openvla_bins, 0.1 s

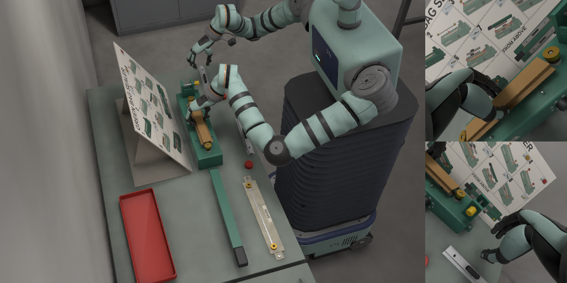R -41 -279 1692, 3 64 77, -96 22 -15, 33, tips 12 17 105, 18 62 105, 3 62 105. L -45 -73 1573, 3 65 76, 96 -23 16, 26, tips 12 -20 104, 17 -58 105, 3 -61 105. Base. Camera 1245, -3 -64 -76

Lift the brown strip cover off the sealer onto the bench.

128 128 128 128 128 128 104 128 128 128 128 128 128 128 128 128 137 122 125 128 128 128 36 128 128 128 128 128 128 128 128 128 128 128 128
